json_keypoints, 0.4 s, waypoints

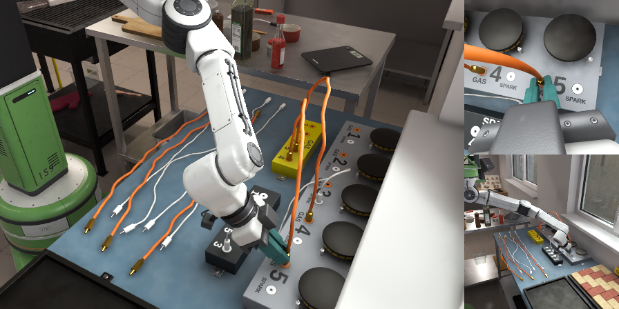R 990 -215 68, 58 21 -78, 34 -94 1, 12. Base. Camera 1152 -726 721, -37 70 -61, 88 48 1
{"arm": {"points": [919.8, -239.6, 162.7, 984.5, -199.8, 68.4, 995.3, -229.7, 68.6]}, "base": [0.0, 0.0, 0.000]}

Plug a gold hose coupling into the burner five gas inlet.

{"arm": {"points": [917.2, -239.7, 146.5, 984.1, -205.3, 52.4, 991.0, -224.1, 52.6]}, "base": [0.0, 0.1, 0.000]}
